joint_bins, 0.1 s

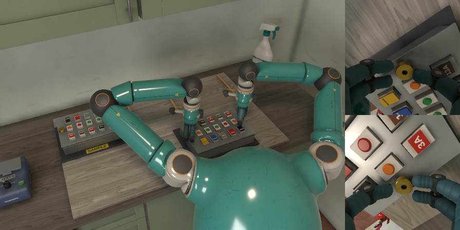R joints 130 52 -68 112 -68 97 -69, 397 -36 991, 0 0 -100, 95 -32 0, 24, tips 0 -21 130, 12 20 130, -12 20 131. L joints 142 84 -80 138 -56 89 69, 320 173 992, 1 0 -100, 96 -27 1, 24, tips 0 22 129, 12 -19 130, -12 -20 131. Torso joints 367. Base. Camera -562 257 1880, 75 -1 -66, -4 -100 -3

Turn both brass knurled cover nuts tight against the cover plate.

123 126 135 128 126 133 86 48 128 128 128 128 128 128 128 128 128 131 130 125 129 128 126 173 49 128 128 128 128 128 128 128 128 128 128 128 128 128
